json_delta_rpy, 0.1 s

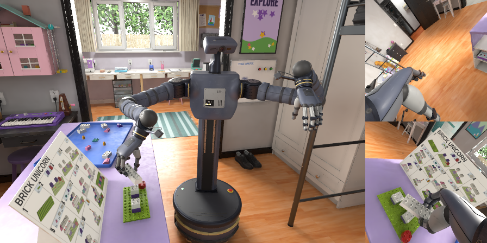R 638 -367 121, -1 0 -100, 68 -73 0, 25, tips 16 27 124, 23 67 125, 5 67 125, -10 43 56, -22 42 51. L 525 308 302, 0 0 -100, -100 0 0, 96, tips 15 12 123, 21 -106 124, 4 -106 125, -13 -107 122, -28 -104 102. Base. Camera 1350 -124 614, -93 -5 -36, -5 100 0

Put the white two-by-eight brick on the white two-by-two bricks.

{"right": {"position": {"x": 7.8, "y": 4.4, "z": -0.9}, "rotation": {"roll": 0.0, "pitch": 0.2, "yaw": -4.3}, "grip": 0.11}}
